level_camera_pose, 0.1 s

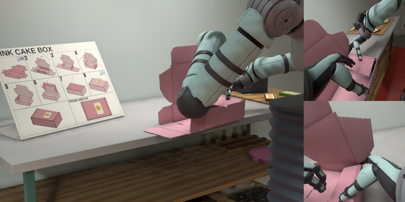R 226 326 1644, -54 48 -69, -66 27 70, 81, tips 9 -11 103, 17 80 106, 3 90 106. L 235 283 1543, 31 95 -4, 15 -9 -98, 70, tips 12 2 104, 18 -80 105, 4 -81 105. Base. Camera 385, 0 20 98, 100 2 0
R557582661446548431434527570081t500500500i500500500m500500500 L559571636531595496515491402070t500500500i500500500m500500500 B500500500

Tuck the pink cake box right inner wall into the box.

R557582661446548431434526570069t495506501i501500500 L559570637526597498502497400071
